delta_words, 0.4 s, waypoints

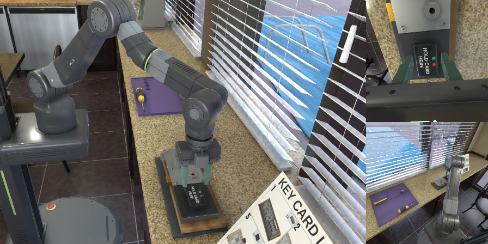R 62 572 655, 0 100 0, 98 0 22, 49. Base. Camera 1544, 3 51 86, 100 -5 0

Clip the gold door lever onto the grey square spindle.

R left 13 up 7 away 146 tipaway 0 close 13 B500500500
